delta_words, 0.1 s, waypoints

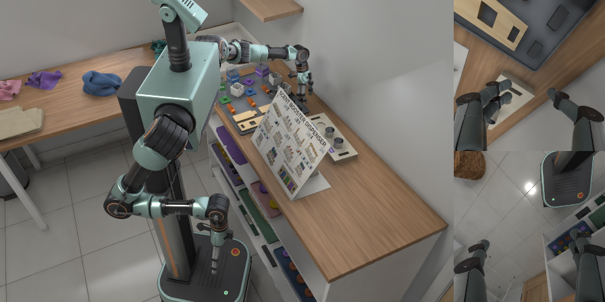R -88 1223 712, -2 99 -11, 30 11 95, 126, tips 0 -75 146, 12 74 147, -12 74 147. L 337 1205 1570, 21 97 -16, 56 2 83, 56, tips 0 37 145, 12 -36 146, -12 -36 147. Base. Camera 1315, -4 71 71, 100 6 0

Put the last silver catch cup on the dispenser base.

R right 0i500500500m500500500 L right 0 tipaway 0 open 1t500500500i500500500m500500500 B498501506
